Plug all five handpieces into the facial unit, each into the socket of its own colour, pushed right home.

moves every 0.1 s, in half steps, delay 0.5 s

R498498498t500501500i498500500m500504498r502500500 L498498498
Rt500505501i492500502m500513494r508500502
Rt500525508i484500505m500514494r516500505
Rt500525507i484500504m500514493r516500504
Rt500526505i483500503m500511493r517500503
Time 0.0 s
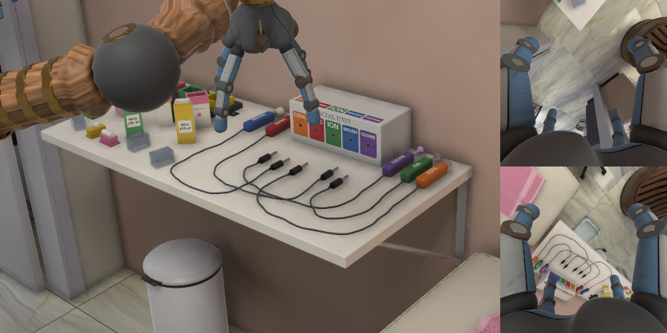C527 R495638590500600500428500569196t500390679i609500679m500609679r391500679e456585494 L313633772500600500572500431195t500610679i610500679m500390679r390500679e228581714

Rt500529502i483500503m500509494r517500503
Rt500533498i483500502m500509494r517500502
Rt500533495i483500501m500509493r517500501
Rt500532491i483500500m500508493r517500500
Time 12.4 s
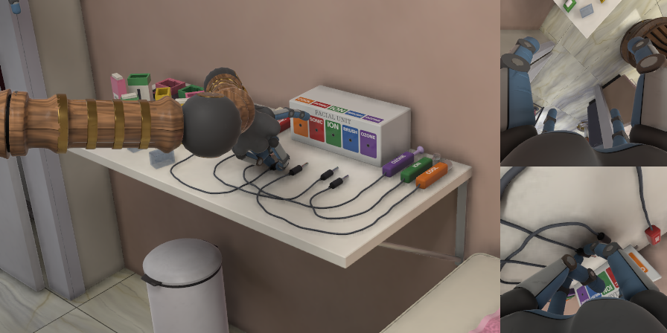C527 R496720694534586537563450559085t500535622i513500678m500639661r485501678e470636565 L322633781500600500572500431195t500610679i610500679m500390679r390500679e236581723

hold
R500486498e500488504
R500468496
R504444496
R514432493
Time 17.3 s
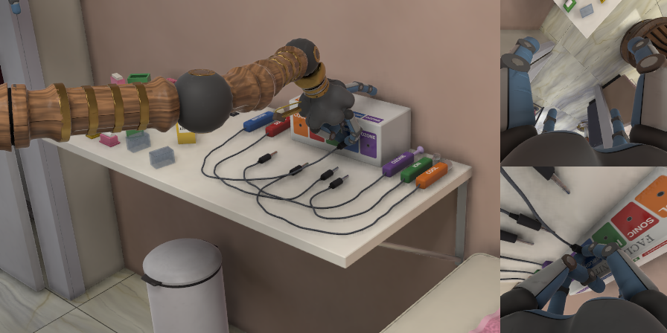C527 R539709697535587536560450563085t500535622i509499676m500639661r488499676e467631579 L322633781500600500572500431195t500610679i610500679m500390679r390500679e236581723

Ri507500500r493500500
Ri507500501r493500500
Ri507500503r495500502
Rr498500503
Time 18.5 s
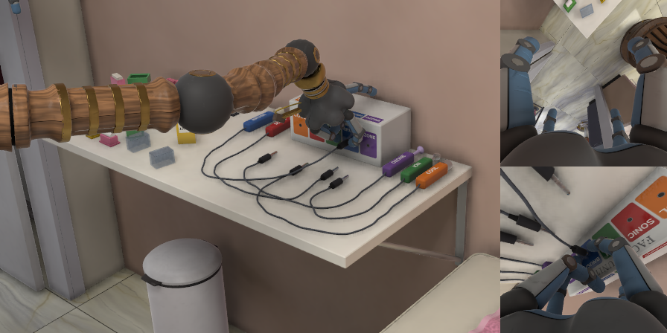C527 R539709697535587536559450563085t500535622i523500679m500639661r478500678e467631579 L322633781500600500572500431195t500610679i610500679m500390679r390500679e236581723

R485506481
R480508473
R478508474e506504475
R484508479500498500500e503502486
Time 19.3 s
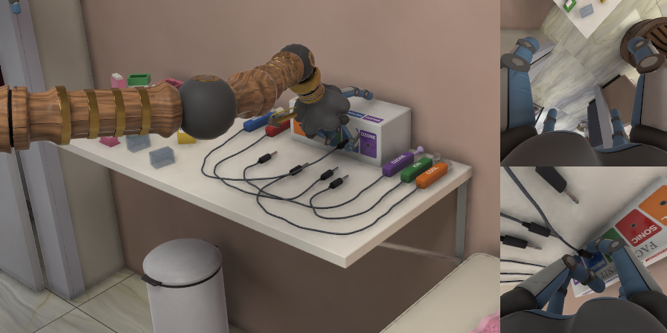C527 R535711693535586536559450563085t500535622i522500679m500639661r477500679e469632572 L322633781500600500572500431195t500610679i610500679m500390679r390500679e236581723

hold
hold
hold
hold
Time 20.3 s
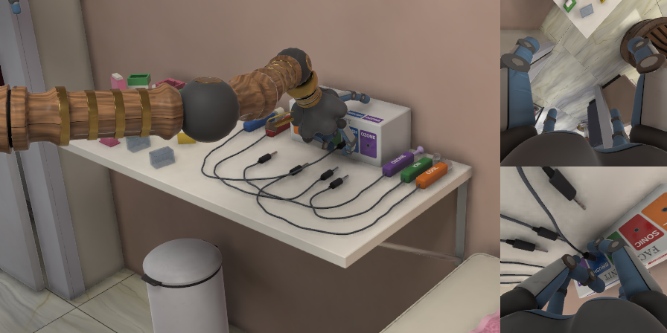C527 R534712692535586536559450563085t500535622i522500679m500639661r477500679e470632571 L322633781500600500572500431195t500610679i610500679m500390679r390500679e236581723

Ri487500491r513500491
hold
hold
hold
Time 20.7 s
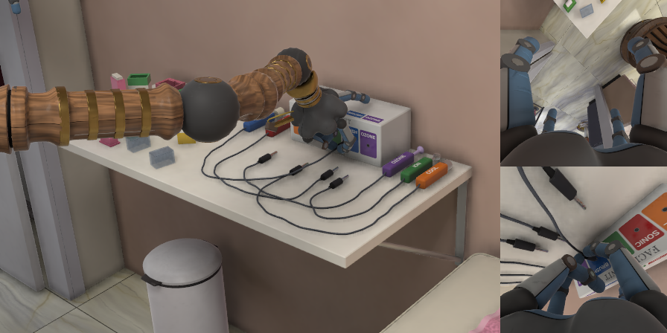C527 R534712692535586536559450563085t500535622i511500673m500639661r489500673e470632570 L322633781500600500572500431195t500610679i610500679m500390679r390500679e236581723

R511496509
R522494520500502502500
R528492528
R530494530
R522494520
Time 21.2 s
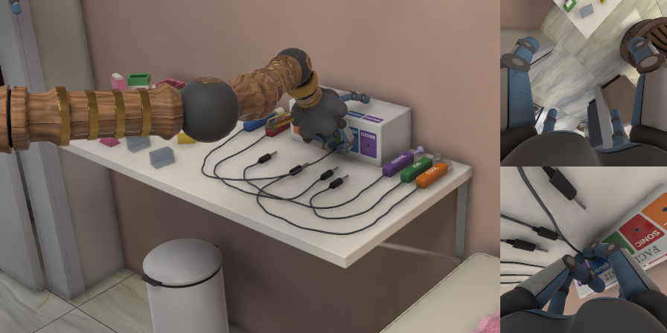C527 R534712692535586536559450563085t500535622i510500673m500639661r489500673e470632570 L322633781500600500572500431195t500610679i610500679m500390679r390500679e236581723

hold
hold
R510500505
R502502498
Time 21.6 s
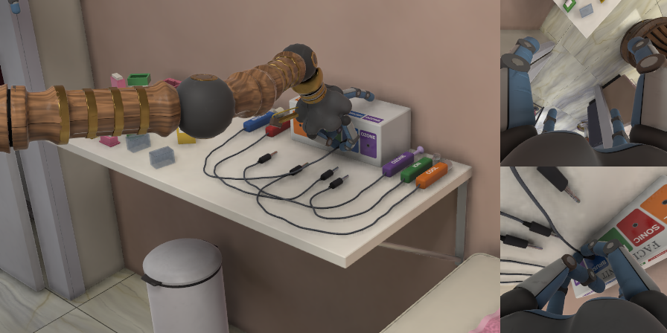C527 R538711695533587535560451563085t500535622i510493672m500639661r490493672e467632579 L322633781500600500572500431195t500610679i610500679m500390679r390500679e236581723

R493504490
R489504485e506498477
R487502483e507498479
R489500487e503500492
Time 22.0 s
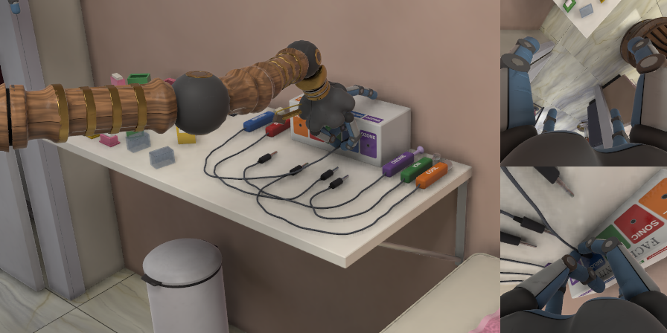C527 R538710696533587535561452563085t500535622i510488671m500639661r490488671e466633580 L322633781500600500572500431195t500610679i610500679m500390679r390500679e237581723

R493498492
Ri487498491r513498491
hold
Ri507500500r493500500
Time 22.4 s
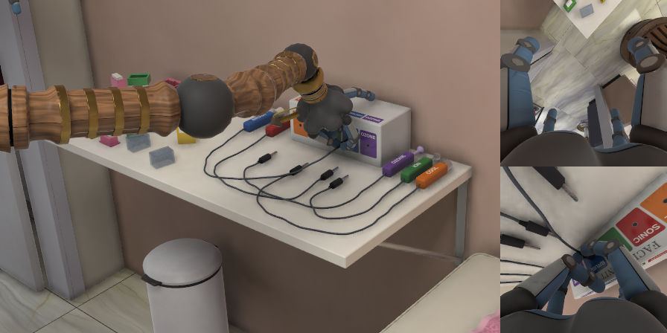C527 R537711694534587536560450563085t500535622i511498672m500639661r490498672e469632575 L322634781500600500572500431195t500610679i610500679m500390679r390500679e236581723

hold
hold
Ri508500502r492500502
Ri508499504r492499504
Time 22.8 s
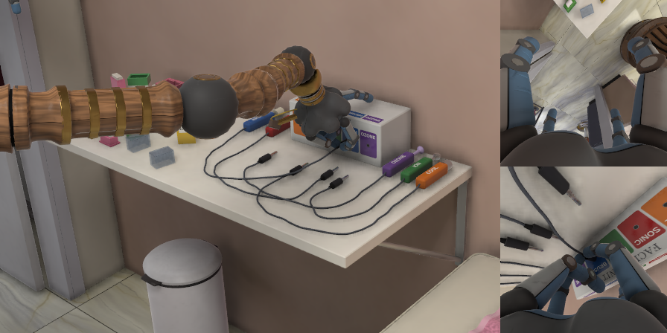C527 R536712694534587536560450563085t500535622i511501672m500639661r489501672e469632574 L322633781500600500572500431195t500610679i610500679m500390679r390500679e236581723

Ri503499503r497499503
Ri499499502r501499502
Ri498500501r502500501
Ri499500502r501500502
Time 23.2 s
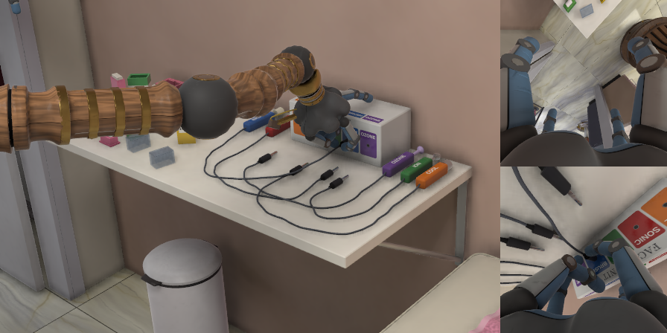C527 R536711693534587536560450563085t500535622i517501672m500639661r483501672e469631573 L322633781500600500572500431195t500610679i610500679m500390679r390500679e236581723

Ri501500502r499500502
Ri501500502r499500502
hold
hold
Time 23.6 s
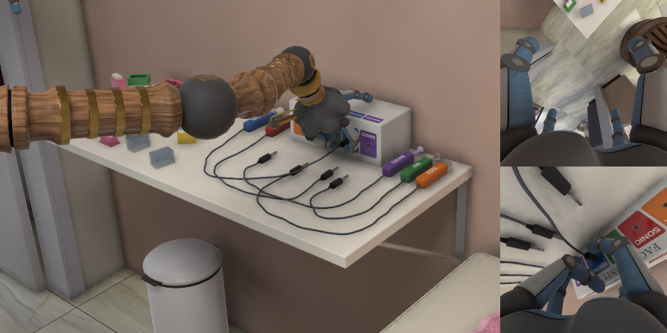C527 R536712693534587536560450563085t500535622i521500676m500639661r479500676e469632573 L322633781500600500572500431195t500610679i610500679m500390679r390500679e236581723

R485476483
R466456468
R437452464
R412464472e513472457
R401492483
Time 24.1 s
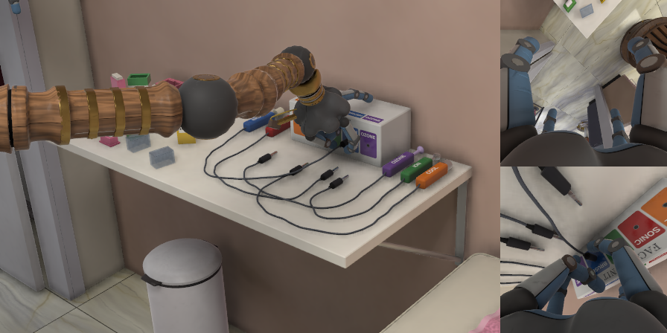C527 R536712693534587536560450563085t500535622i522500679m500639661r478500679e469632573 L322633781500600500572500431195t500610679i610500679m500390679r390500679e236581723

R405520489
R431544489
R461548487e498522500
R483530489e498512504
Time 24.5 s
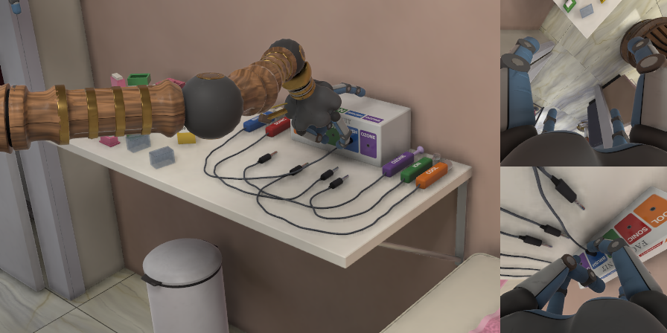C527 R526704688535586536560450562085t500535622i522500679m500639661r478500679e473626561 L322633781500600500572500431195t500610679i610500679m500390679r390500679e236581723

R496508494e498506506
Re499504508
hold
hold
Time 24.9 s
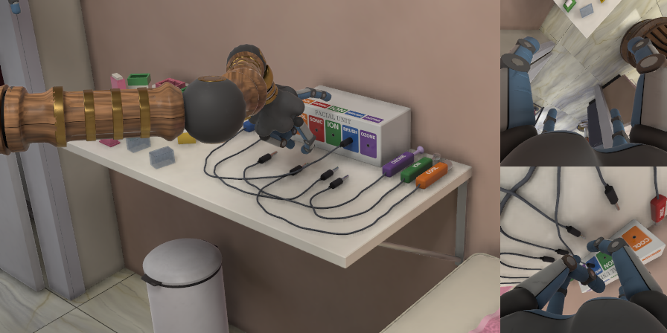C527 R509709686535587536560450563085t500535622i522500679m500639661r478500679e473628558 L322633781500600500572500431195t500610679i610500679m500390679r390500679e236581723

hold
hold
R500500498
hold
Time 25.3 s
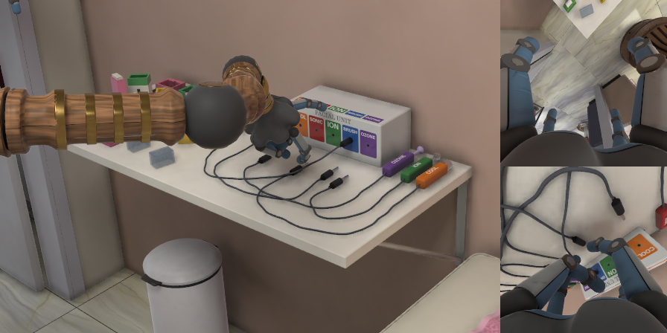C527 R507712685534587536560450563085t500535622i522500679m500639661r478500679e473629557 L322633781500600500572500431195t500610679i610500679m500390679r390500679e236581723

hold
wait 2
R502522496502500502500
R502542494504500504500
R502542494
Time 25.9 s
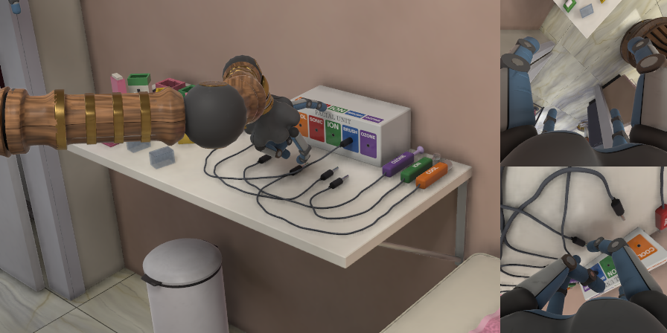C527 R507712685534587536560450563085t500535622i522500679m500639661r478500679e473629558 L322633781500600500572500431195t500610679i610500679m500390679r390500679e236581723

R502526496
R500512498502500500500
hold
Rr498498501
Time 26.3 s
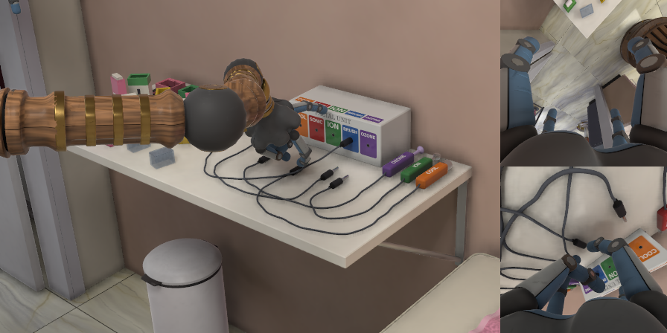C527 R507717685533587537561450562085t500535622i522500679m500639661r478500679e473633557 L322633781500600500572500431195t500610679i610500679m500390679r390500679e236582723

Rr498497501
Ri493500499
Ri493500500r507498500
Ri493500499
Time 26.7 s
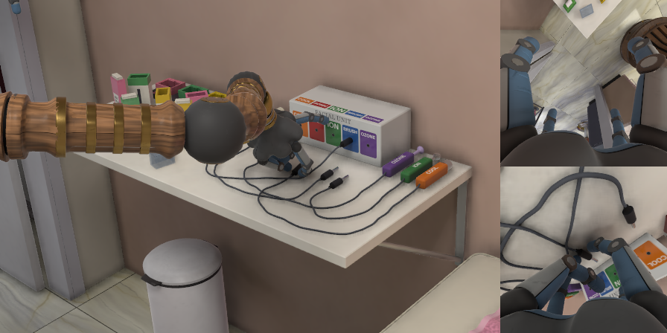C527 R508720685533586538561450561085t500535622i522500679m500639661r479501678e472635557 L322633781500600500572500431195t500610679i610500679m500390679r390500679e236581723

R498502498i493500499r506498499
Ri493500499
R498502498
Ri493499499
hold
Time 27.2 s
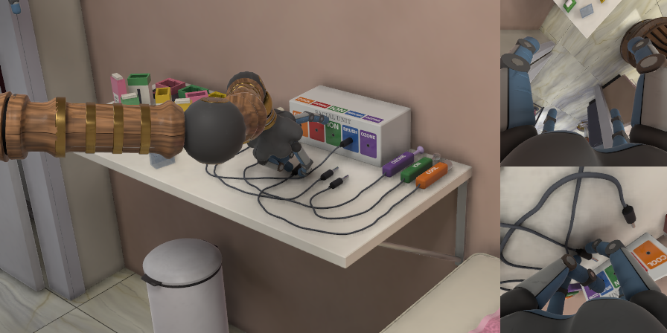C527 R508720685533586538561450562085t500535622i516500678m500639661r482501679e472635557 L322633781500600500572500431195t500610679i610500679m500390679r390500679e237582723

Ri493498499
Ri492497498
Ri491496496
hold
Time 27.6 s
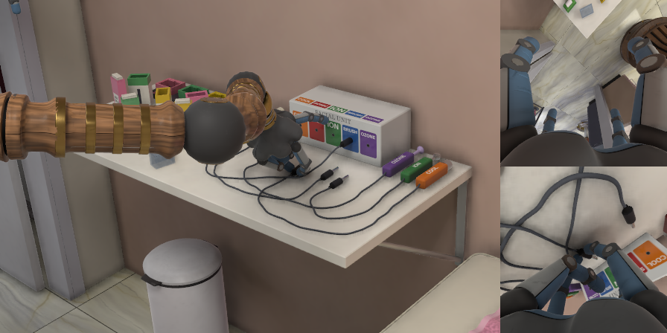C527 R508720685533586538561450561085t500535622i513501680m500639661r482501679e472635557 L322633781500600500572500431195t500610679i610500679m500390679r390500679e237582723

Ri494496496
Ri494498496r507499499
Ri489498493r514499492
hold
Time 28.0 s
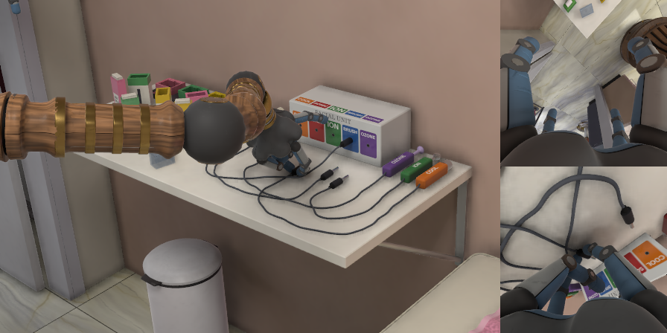C527 R507720685533586538561450561085t500535622i511500681m500639661r481500680e472635557 L322633781500600500572500431195t500610679i610500679m500390679r390500679e236582723

hold
Rr511499494
hold
hold
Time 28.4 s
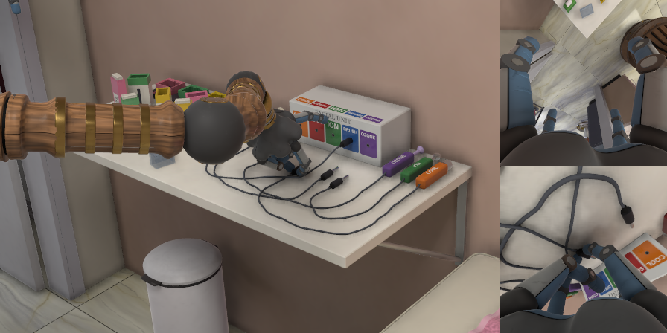C527 R508720685533586538561450561085t500535622i512500680m500639661r482501680e472635557 L322633781500600500572500431195t500610679i610500679m500390679r390500679e237582723

hold
hold
hold
hold
